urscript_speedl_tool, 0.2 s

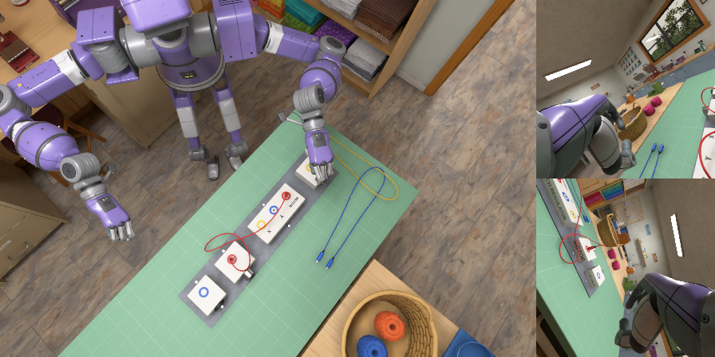R -425 873 116, -12 75 -65, 83 -28 -48, 10, tips 18 29 107, 17 65 108, 7 43 74, -10 40 66. L 131 838 281, 11 85 -52, -18 53 83, 10, tips 18 -29 107, 18 -65 108, 6 -43 74, -10 -40 66. Base. Camera 1066, -1 95 32, 100 1 0

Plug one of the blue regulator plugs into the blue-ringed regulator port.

speedl(in_tool([0.000, 0.000, 0.000, 0.00, 0.00, 0.00]), a=5) # right
rq_move(228) # right
set_thumb([0.000, 0.000, 0.000]) # right
set_index([0.000, 0.000, 0.000]) # right
set_middle([0.000, 0.000, 0.000]) # right
set_ring([0.000, 0.000, 0.000]) # right
speedl(in_tool([0.000, 0.000, 0.000, 0.00, 0.00, 0.00]), a=5) # left
rq_move(227) # left
set_thumb([0.000, 0.000, 0.000]) # left
set_index([0.000, 0.000, 0.000]) # left
set_middle([0.000, 0.000, 0.000]) # left
set_ring([0.000, 0.000, 0.000]) # left
set_base([0.012, 0.079, -0.53])
